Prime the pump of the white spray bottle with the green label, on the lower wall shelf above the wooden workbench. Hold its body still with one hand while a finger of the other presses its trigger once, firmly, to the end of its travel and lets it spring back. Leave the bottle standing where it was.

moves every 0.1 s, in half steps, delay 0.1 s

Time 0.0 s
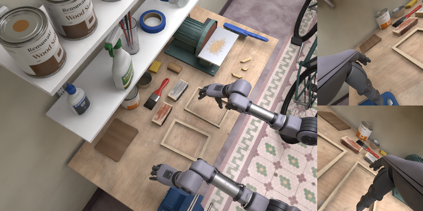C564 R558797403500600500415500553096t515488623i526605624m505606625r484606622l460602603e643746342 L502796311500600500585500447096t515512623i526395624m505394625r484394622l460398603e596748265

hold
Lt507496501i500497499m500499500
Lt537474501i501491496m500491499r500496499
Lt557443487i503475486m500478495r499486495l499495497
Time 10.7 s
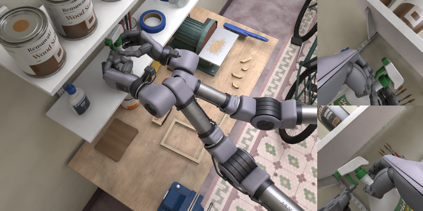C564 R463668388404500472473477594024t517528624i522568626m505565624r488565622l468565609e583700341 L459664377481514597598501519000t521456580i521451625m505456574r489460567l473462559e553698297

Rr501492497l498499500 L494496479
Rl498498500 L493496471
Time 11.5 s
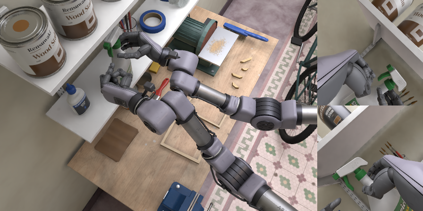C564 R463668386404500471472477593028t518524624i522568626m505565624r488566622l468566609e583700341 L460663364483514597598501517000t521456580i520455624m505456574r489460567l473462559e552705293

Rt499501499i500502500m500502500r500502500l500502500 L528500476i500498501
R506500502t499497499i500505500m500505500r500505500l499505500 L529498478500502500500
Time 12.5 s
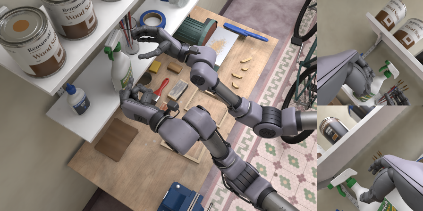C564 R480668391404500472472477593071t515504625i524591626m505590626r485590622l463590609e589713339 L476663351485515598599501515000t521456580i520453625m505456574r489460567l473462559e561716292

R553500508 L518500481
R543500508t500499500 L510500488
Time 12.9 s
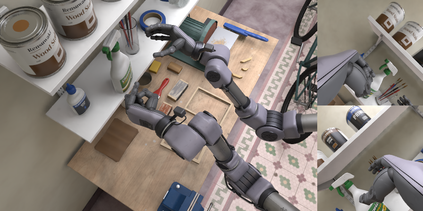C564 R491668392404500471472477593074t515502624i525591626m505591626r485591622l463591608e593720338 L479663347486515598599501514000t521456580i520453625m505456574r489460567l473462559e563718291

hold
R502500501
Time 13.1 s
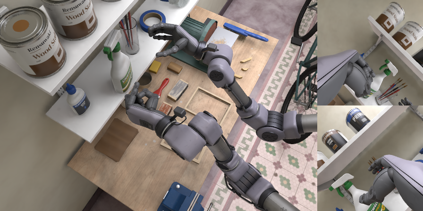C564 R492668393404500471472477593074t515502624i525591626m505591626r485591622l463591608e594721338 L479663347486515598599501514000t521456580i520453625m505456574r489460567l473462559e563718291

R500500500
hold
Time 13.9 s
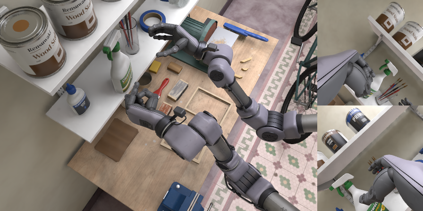C564 R492668393404500471472477593074t515502624i525591626m505591626r485591622l463591608e594721338 L479663347486515598599501514000t521456580i520453625m505456574r489460567l473462559e563718291

hold
hold
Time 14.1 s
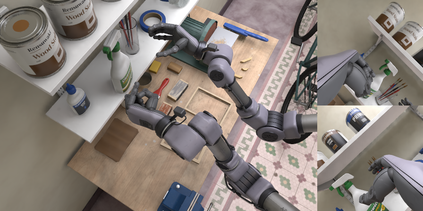C564 R492668393404500471472477593074t515502624i525591626m505591626r485591622l463591608e594721338 L479663347486515598599501514000t521456580i520453625m505456574r489460567l473462559e563718291

hold
hold
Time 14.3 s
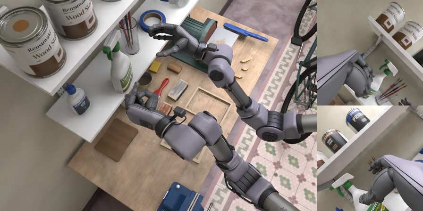C564 R492668393404500471472477593074t515502624i525591626m505591626r485591622l463591608e594721338 L479663347486515598599501514000t521456580i520453625m505456574r489460567l473462559e563718291

done
